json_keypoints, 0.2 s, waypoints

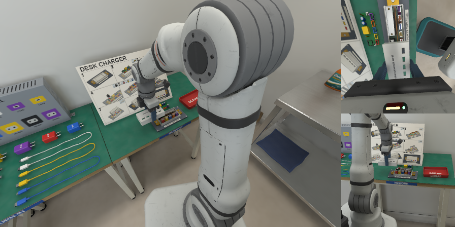R 455 160 897, 1 0 -100, -92 -40 -1, 57. Camera 1 137 1390, 66 -11 -74, -16 -99 0
{"arm": {"points": [454.0, 160.1, 1017.3, 490.6, 175.1, 897.6, 419.7, 144.6, 897.0]}}

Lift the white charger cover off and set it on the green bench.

{"arm": {"points": [435.3, 203.3, 1003.1, 466.7, 217.4, 883.3, 404.9, 190.4, 882.9]}}
